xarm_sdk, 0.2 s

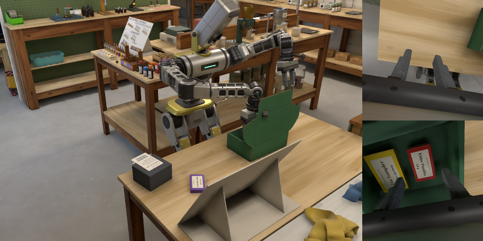R 515 -76 92, 0 0 -100, -2 -100 0, 68. L 404 290 215, 26 0 -97, 0 -100 0, 40. Base. Camera 1436 -1091 842, -74 50 -46, 57 82 -1
right.set_servo_cartesian([515.1, -76.5, 92.1, 179.9, -0.2, -0.9])
right.set_gripper_position(528)
left.set_servo_cartesian([404.4, 290.4, 215.3, 179.7, -15.0, 0.0])
left.set_gripper_position(312)
base.move(0.0, 0.0, 0.0)

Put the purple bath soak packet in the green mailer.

right.set_servo_cartesian([520.6, -101.9, 129.1, 179.9, -0.2, -2.9])
right.set_gripper_position(605)
left.set_servo_cartesian([404.8, 290.3, 215.4, 179.8, -15.0, 0.0])
